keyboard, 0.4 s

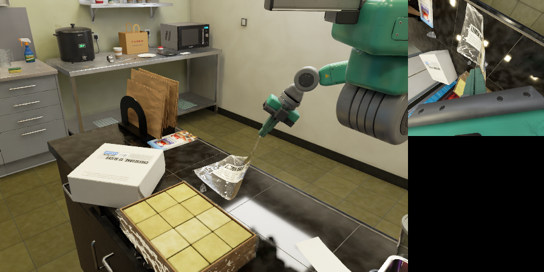R 205 426 928, -51 86 8, 85 52 -13, 1. Base. Camera 641, 1 43 90, 100 -1 0

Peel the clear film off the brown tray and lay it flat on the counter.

> d62 f65 s13 i1 j6 x1
